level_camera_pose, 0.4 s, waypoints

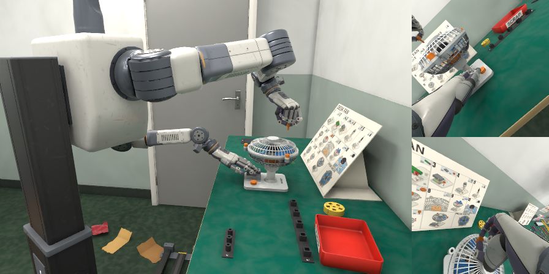R 311 267 1017, 5 100 -6, 69 -7 -72, 3, tips 18 34 106, 19 58 108, 6 45 62, -10 43 56, -22 42 51. L 102 484 1018, 18 98 -4, -94 18 30, 30, tips 56 -104 74, 27 -143 97, 4 -155 100, -18 -145 97, -40 -122 85. Base. Camera 1356, 0 29 96, 100 1 0
R578567504505600494569493428003t500500500i500500500m500500500r500500500l500500500 L525621505518598496406518530030t500500500i500500500m500500500r500500500l500500500 B500500500

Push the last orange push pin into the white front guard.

R580579514505600495573493432000t500509496i502490495r500499500l501499501 L523629505502600498405503530016i499513512m501529524r501506507l500499500
